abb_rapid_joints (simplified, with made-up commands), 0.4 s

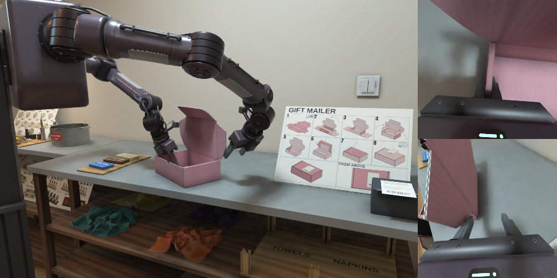R joints 78 39 -104 57 -43 44 34, 609 -185 105, 5 71 -71, 100 -7 0, 64. L joints 80 28 -116 94 -46 -33 -33, 522 95 23, 43 -2 -90, -5 -100 0, 9. Torso joints 846. Base. Camera -149 -1012 378, 60 78 -19, 79 -62 -2
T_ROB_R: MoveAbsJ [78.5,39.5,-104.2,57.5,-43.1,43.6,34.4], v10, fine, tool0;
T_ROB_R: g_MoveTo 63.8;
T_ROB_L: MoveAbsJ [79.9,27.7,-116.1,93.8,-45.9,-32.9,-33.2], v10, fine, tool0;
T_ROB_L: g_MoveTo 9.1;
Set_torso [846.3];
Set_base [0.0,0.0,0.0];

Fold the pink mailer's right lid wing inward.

T_ROB_R: MoveAbsJ [76.8,47.8,-98.5,71.6,-42.4,39.2,37.4], v150, fine, tool0;
T_ROB_R: g_MoveTo 64.0;
T_ROB_L: MoveAbsJ [78.9,27.6,-117.7,93.7,-42.4,-36.0,-33.8], v20, fine, tool0;
T_ROB_L: g_MoveTo 5.2;
Set_base [0.0,0.1,0.0];
